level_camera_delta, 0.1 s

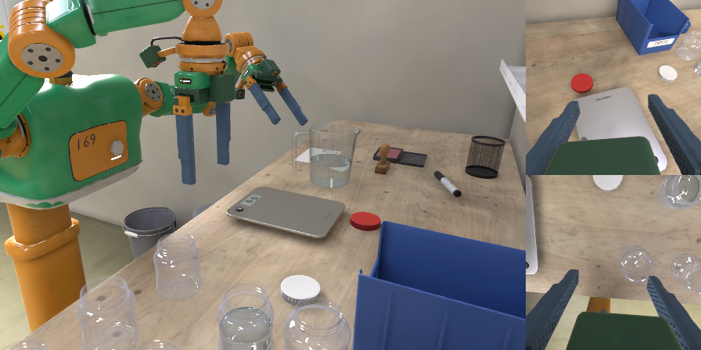R -80 205 558, 0 100 0, -44 0 -90, 80. L 56 196 823, 48 60 -63, -68 -20 -71, 80. Camera 399, 0 37 93, 100 -1 0

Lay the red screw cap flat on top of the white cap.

R500500500500500500500 L508507497501498500500
